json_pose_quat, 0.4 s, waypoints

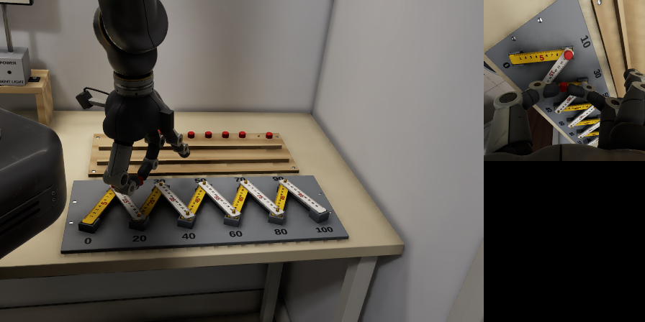R 423 34 52, 6 1 -100, 99 12 6, 11, tips 0 -20 158, 30 111 167, 0 15 160, -30 115 165. Camera -144 -406 520, 79 35 -50, 45 -89 10
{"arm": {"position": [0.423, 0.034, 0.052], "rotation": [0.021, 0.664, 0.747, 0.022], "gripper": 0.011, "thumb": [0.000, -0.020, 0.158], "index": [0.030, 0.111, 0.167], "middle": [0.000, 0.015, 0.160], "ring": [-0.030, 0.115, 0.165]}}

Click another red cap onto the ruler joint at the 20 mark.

{"arm": {"position": [0.380, -0.001, 0.038], "rotation": [0.016, 0.644, 0.765, 0.019], "gripper": 0.000, "thumb": [0.000, -0.018, 0.157], "middle": [0.000, 0.012, 0.159], "ring": [-0.030, 0.117, 0.164]}}
